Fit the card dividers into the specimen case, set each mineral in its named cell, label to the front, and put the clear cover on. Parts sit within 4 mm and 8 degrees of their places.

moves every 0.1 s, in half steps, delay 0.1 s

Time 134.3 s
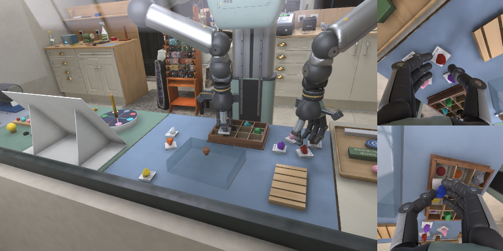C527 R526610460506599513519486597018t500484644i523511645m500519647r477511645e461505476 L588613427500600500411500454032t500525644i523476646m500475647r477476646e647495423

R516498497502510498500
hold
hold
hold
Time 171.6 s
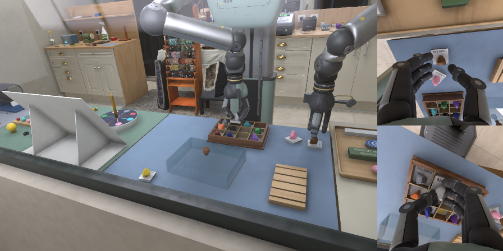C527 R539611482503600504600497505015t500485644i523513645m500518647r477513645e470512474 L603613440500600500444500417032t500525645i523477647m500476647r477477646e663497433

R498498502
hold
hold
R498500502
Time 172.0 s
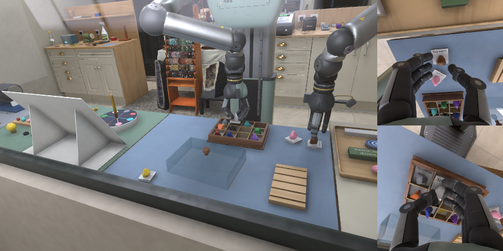C527 R539611483503600504600497506015t500485645i523513645m500517647r477513645e470512474 L603613440500600500444500417032t500525645i523477647m500476647r477477646e663497433

R498502502
R498506502
R498510500500498498500
R498512500
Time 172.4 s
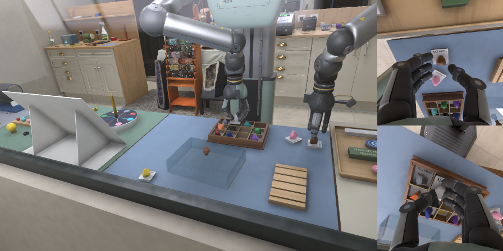C527 R539612483503600504600497506015t500485645i523513645m500517647r477513645e470513474 L603613440500600500444500417032t500525645i523477647m500476647r477477646e663497433

R498510502
R498510502
R500512502
R501510504
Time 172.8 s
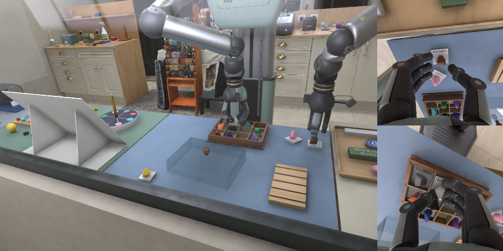C527 R539615482504600504600496506015t500485645i523513645m500517647r477513645e469514475 L602613440500600500444500417032t500525645i523477647m500476647r477477646e663497433

R499506504
hold
hold
Ri500499500m500492498r500499500 L498504502
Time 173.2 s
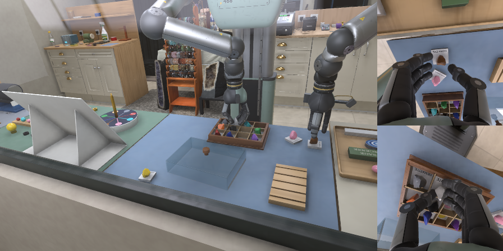C527 R539616482504600504600496506015t500485645i523513645m500517647r477512645e469516475 L603613440500600500444500417032t500525645i523477647m500476647r477477646e663497433

Rt500502499m500497499 L498514500
Rt500499500i500501500m500501500r500501500 L498522498
L498526500
Rt500499500i500502500r500502500 L498522502
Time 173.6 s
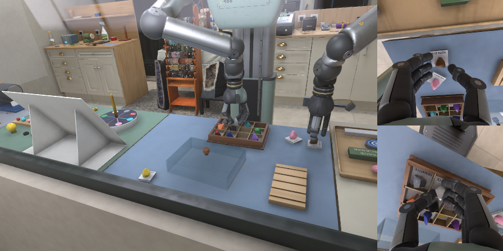C527 R539616482504600504600496506017t500484645i523512645m500519647r477512645e469516475 L602617439500600500444500417032t500525645i523477647m500476647r477477646e662498433

R500498502t500499500i500502500m500501500r500503500 L498514502t500499500i500502500m500503500r500501500
R500490502t500497500i500504500m500503500r500504500 Lt500495500i500506500m500506500r500505500
R496482501500498500500i500502501m500501500r500503501 Lt500492500i500509500m500509500r500508500
R486476491500494500500t500495500i500506501m500503499r500506501 Lt500490500i500505500m500506500
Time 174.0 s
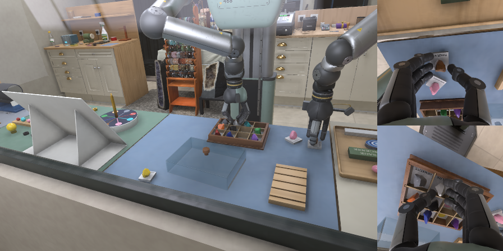C527 R539615482504600503600496507020t500482645i523515645m500520647r477515645e469515475 L602620439500600500444500417026t500523645i523480647m500479647r477479646e660500432

R471472480500490502500t500492500i500508501m500505499r500508501 Lt500495500i500506500m500506500r500505500
R451476461498484502500m500504500 Lt500499500i500501500m500502499r500502500
R435484446500476500500i500505500 Lt500498498i500502499m500505498
R420490433500470500500r500502500e446454516 Lt500494497i500502498m500506497r500501499
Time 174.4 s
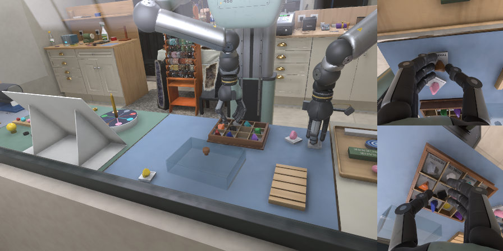C527 R531610476502600503599497516031t500475645i523523646m500524647r477523646e464509475 L602619439500600500444500417020t500519645i523485647m500482647r477485646e660500432

R411496427498468500500e450452517 Lt500491497i500503499m500507498r500503499
R409498427498466500500e457462519 Lm500506498
R408498425498466500500 Lt500493498i500502500m500507498
R411498427498466500500 L500500502m500509498
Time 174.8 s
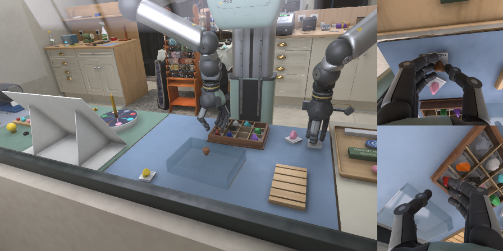C527 R512609459502600503591497540033t500474645i523524646m500525647r477524646e453500479 L602619439500600500444500417018t500517644i523488646m500481647r477487646e660500432

R411498427498466500500 L500498502t500494498i500502499m500510497
R409498427498466502500 L500494502r500501500
R411498427498466500500e498476498 L500490502
R410498425498466500500 L498482502
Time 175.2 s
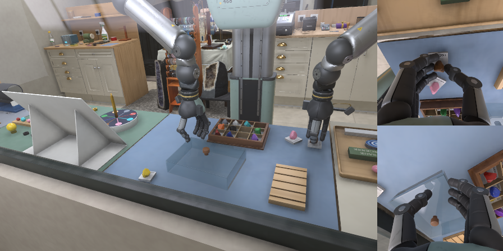C527 R493609442500600502578498562033t500474645i523524646m500525647r477524646e448495482 L602619439500600500444500417018t500517644i523490645m500482647r477488646e661500432

R408498425498466500500 L498476502
R411498427498466500500 L500480502
R413498427496468501500 L498486502
R420502433496472501500e527520482 L498492502
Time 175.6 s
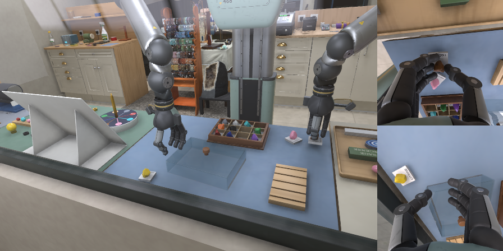C527 R473609425500600501560499580033t500474645i523524646m500525647r477524646e450492480 L602615439500600500444500417018t500517644i523490645m500482647r477488645e662498433

R428506442498478500500e533536483
R441510455498486500500e535542482
R454512467e539540481
R471510480e535532482
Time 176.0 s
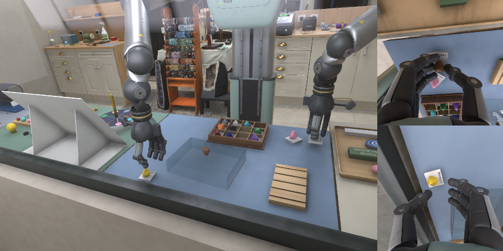C527 R458611412501600500548499588033t500474645i523524646m500525647r477524646e456497477 L602615439500600500444500417018t500517644i523490645m500482647r477488645e662498433

R483504489e526524488
hold
hold
R501500504500498500500
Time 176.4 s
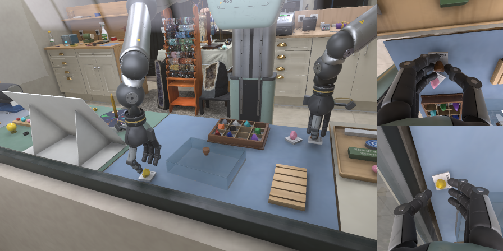C527 R455613410500600500548500588033t500474645i523524646m500525647r477524646e461502475 L602615439500600500444500417018t500517644i523490645m500482647r477488645e662498433

hold
R501498504
hold
hold
hold
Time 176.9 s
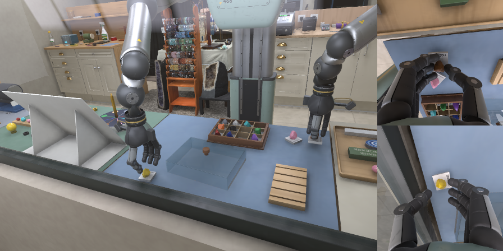C527 R455613410500600500548500588033t500474645i523524646m500525647r477524646e461502475 L602615439500600500444500417018t500517644i523490645m500482647r477488645e662498433

R499498506
hold
hold
hold
L497490505
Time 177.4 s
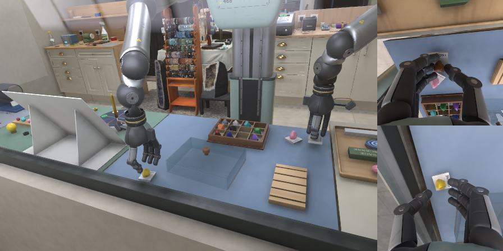C527 R455613410500600500548500588033t500474645i523524646m500525647r477524646e461502475 L602615439500600500444500417018t500517644i523490645m500482647r477488645e662498433

L493482508
L488472513500496500500
L481466518500488500500
L467466527502472500500
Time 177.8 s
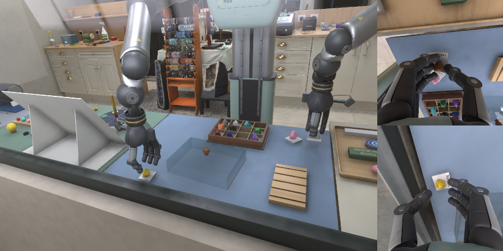C527 R455613410500600500548500588033t500474645i523524646m500525647r477524646e461502475 L601611440500600500445500417018t500517644i523490645m500482647r477488645e662497433

L455472538503454497500
L446482546503434497500
R499498504 L439492552504420499500e429518462
L438496554504412499500
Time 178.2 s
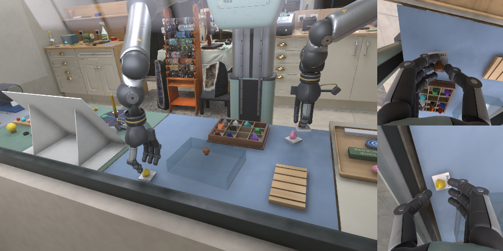C527 R455613410500600500548500588033t500474645i523524646m500525647r477524646e461502475 L592606447500600502475502403018t500517644i523490645m500482647r477488645e654498427

L438498554504410499500
L436498556504408501500
L436500556504410501500
L442504553504420501500e424532488
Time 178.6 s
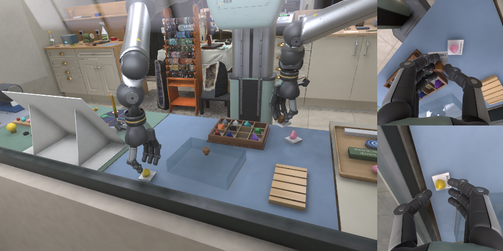C527 R455613410500600500547500588033t500474645i523524646m500525647r477524646e461502475 L578605459498600503541504409018t500517644i523490645m500482647r477488645e637505421

L448508546502432502500e429530493
L457512538502450502500e443530500
L467516529502470502500e458526505
L481514518500486502500m500511496
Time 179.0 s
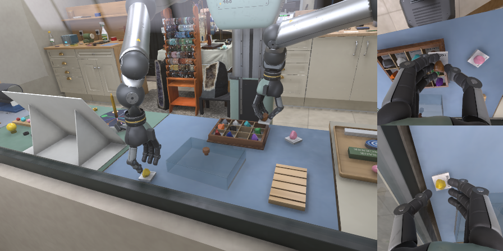C527 R455613410501600500547500588033t500474645i523524646m500525647r477524646e461502475 L566607469495600503580506440018t500517644i523490645m500482647r477488645e621512420

L492510510
L497506505
hold
hold
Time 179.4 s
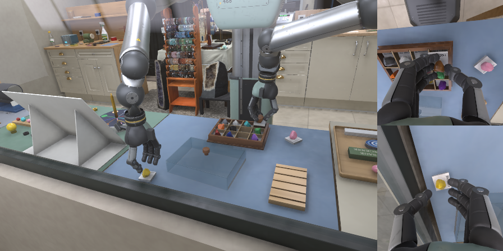C527 R455613410500600500548500588033t500474645i523524646m500525647r477524646e461502475 L563610471494600503583507445017t500517644i523490645m500482647r477488645e617515420

hold
L500500502
L500504502
L500508502500498500500
L500512502500498502500
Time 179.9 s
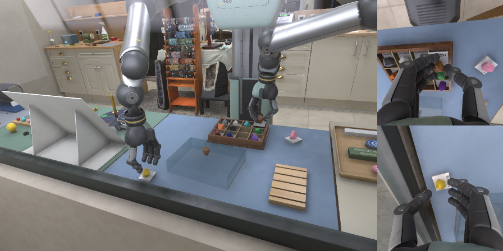C527 R455613410500600500548500588033t500474645i523524646m500525647r477524646e461502475 L563611471494600503583507445017t500517644i523490645m500482647r477488645e618516420

L500514502500500500500
L500516502498500498500
L497516503497500495500
L497516505496500493500
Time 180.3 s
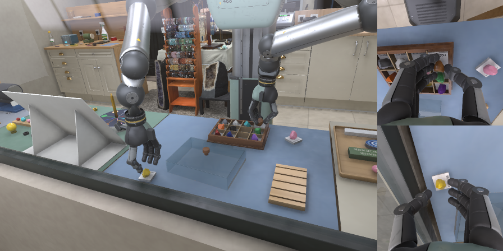C527 R455613410500600500548500588033t500474645i523524646m500525647r477524646e461502475 L563614471494600503584506445017t500517644i523490645m500482647r477488645e618518421

L498512502494500493500
L498508502
hold
L502500502
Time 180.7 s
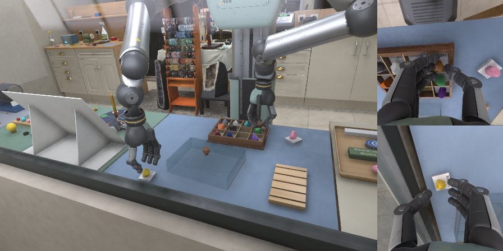C527 R455613410501600500548500588033t500474645i523524646m500525647r477524646e461502475 L562617471498600500584501445017t500517644i523490645m500482647r477489645e612520422

hold
hold
hold
hold
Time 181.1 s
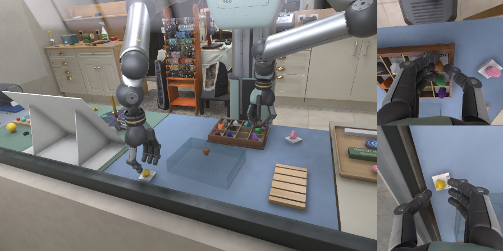C527 R455613410501600500548500588033t500474645i523524646m500525647r477524646e461502475 L562617471498600500584501445017t500517644i523490645m500482647r477489645e612520422

hold
R501504504 Lt500497499m500508497
R501514506500502500500 Lt500499500m500502500
R502524508 Lt500501500i500499500m500499500
R502528508 Lr500499500
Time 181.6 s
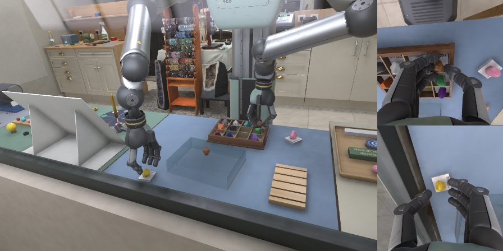C527 R455615410501600500548500588033t500474645i523524646m500525647r477524646e461503475 L562617471498600500584501445018t500517644i523490645m500480648r477489645e612520422

R501522504 Lt500502500i500498500m500500499r500498500
R501516504t500502500i500499500m500497500r500499500 Li500498500m500500499
Rt500505500i500495500m500494500r500495500 L500492502t500505500i500497500m500498499r500496500
R501500504t500509500i500492500m500491500r500492500 L502484502500502498500t500504500i500499500m500500499
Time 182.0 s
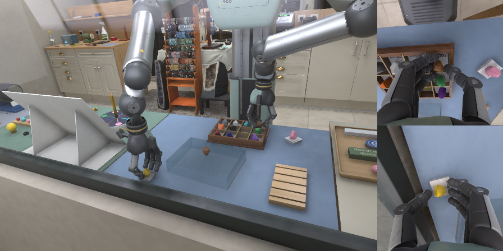C527 R455620411501600500548500588031t500474645i523524646m500524647r477524646e464507475 L563617471498600500584501445020t500517644i523488645m500479647r477488645e612520422

Rt500505500i500490500m500494499r500491500 L504476499500514500500t500507501i500495501m500497500r500494501
Rt500505500i500496500m500494499r500496500 L509472496500530500500t500508501i500490501m500495500r500490501
Rt500501499m500498499 L516474490500552500500t500506501i500489501m500496500
Rt500504499m500497499 L521482485498570500500i500492501m500498500e522468489
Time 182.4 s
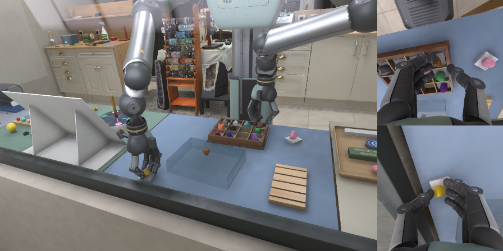C527 R455620411501600500548500588022t500479645i523516646m500519647r477516646e465508475 L564612470499600500574501432031t500524645i523481646m500475647r477480646e612517421

Rt500508497i500499499m500495498r500499499 L527490482498584500500r500497500e529468490
Rt500510497i500497499m500493498r500497499 L531496481500592500500i500498501e536472494
Rt500509497 L530500479498596500500e540474496
Rm500492498 L528500480498594500500i500499500
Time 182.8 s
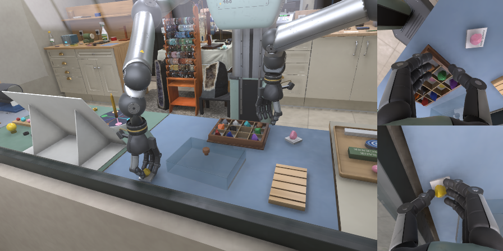C527 R455620411501600500548500588021t500481645i523515646m500520647r477514646e464508475 L570610465499600501518501402034t500526645i523476647m500474647r477475646e619510419

R501494506m500491498 L530498479498596500500
R501488506i500499500 L530498479498598500500
R501480504m500490497r500499500 L529498482498596500500e535476501
R500476502 L531500481498594500500e535476503
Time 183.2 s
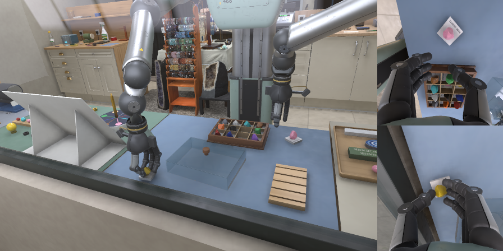C527 R455619411501600500548500588021t500482644i523513645m500520648r477513645e463507475 L577610460500600500448500415034t500526645i523475646m500474647r477475646e627506419

R499478504 L530502479498588500500e548484506
R501484504 L534502476498576500500e563496517
L534504476498556500500
L532508479500538500500
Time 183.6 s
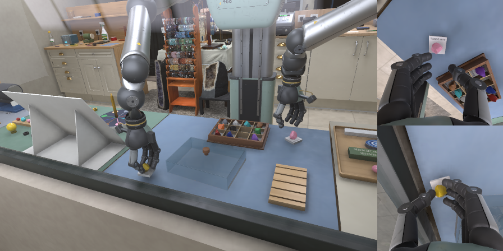C527 R455615411501600500548500588021t500482644i523513645m500520648r477512645e461503475 L584611455500600500409500460034t500526645i523475646m500474647r477475646e638503421

L523508483500520500500
R499498504 L514504489
L505500497
hold
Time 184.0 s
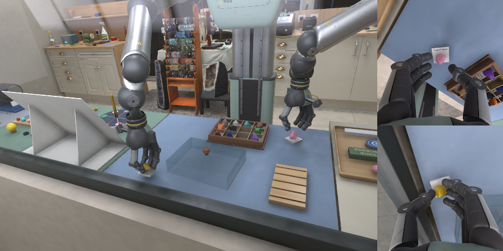C527 R455615411500600500548500588021t500482644i523513645m500520648r477512645e461503475 L589613452500600500404500472034t500526645i523475646m500474647r477475646e645501424

hold
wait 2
R503492505
R508484509
R517474513500502500500
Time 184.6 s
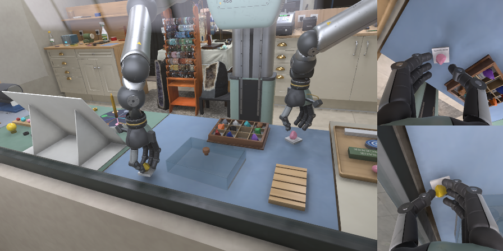C527 R456615411500600500548500588021t500482644i523513645m500520648r477512645e461503476 L589612452500600500404500472034t500526645i523475646m500474647r477475646e646501424

R527466519
R542464524m500489497
R554468533
R570478540502502500500
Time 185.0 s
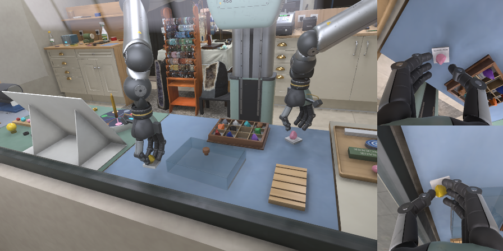C527 R462608414500600500549500587021t500482644i523513645m500520648r477512645e455497478 L589612452500600500404500472034t500526645i523475646m500474647r477475646e646501424

R583488546502504500500
R594494547502504500500
R597496551502504498500
R597498551502504498500
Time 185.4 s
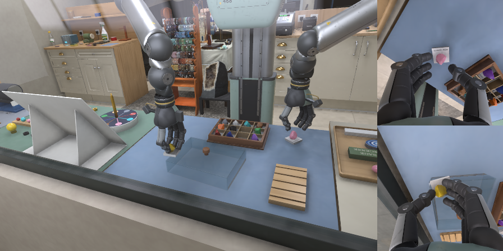C527 R479605423500600501551499586021t500482644i523513645m500520648r477512645e451495480 L589612452500600500404500472034t500526645i523475646m500474647r477475646e646501424

R597500553502504498500e518508488
R599500552502504498500e527508482
R597500551502504500500
R599500552504504499500
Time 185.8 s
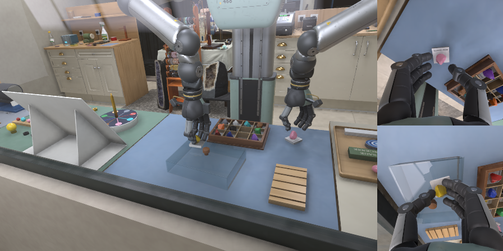C527 R500605434501600502554498584021t500482644i523513645m500520648r477512645e454496478 L589612452500600500404500472034t500526645i523475646m500474647r477475646e646501424

R595498551503504497500 L500500502
R597498551502504498500t500506499m500488496
R588502549502504500500
R581506542
